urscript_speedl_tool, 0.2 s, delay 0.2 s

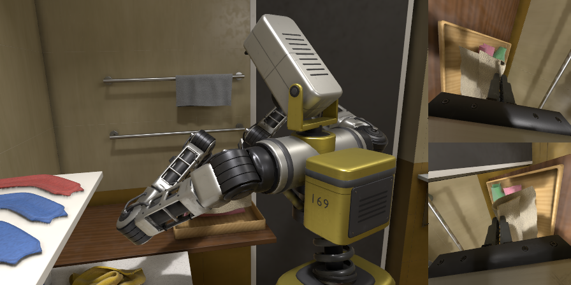R 91 340 1052, -16 68 72, 12 73 -67, 4. L -77 341 1023, -18 67 72, -12 -74 66, 4. Base. Camera 571, -1 23 97, 100 3 0

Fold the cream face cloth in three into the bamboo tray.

speedl(in_tool([-0.005, 0.075, 0.022, -0.15, 0.01, 0.00]), a=5) # right
rq_move(245) # right
speedl(in_tool([0.005, -0.076, 0.021, 0.14, 0.02, 0.02]), a=5) # left
rq_move(245) # left
set_base([0.000, 0.000, 0.00])
